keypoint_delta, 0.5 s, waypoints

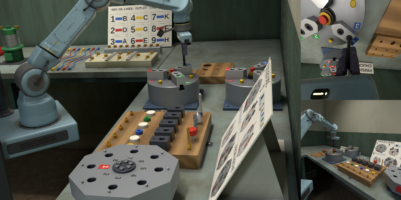R 101 437 1730, 2 100 0, -12 0 99, 7. Base. Camera 622, -3 35 94, 100 9 0

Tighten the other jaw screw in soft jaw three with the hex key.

R503500495477500515517500482 B500500500
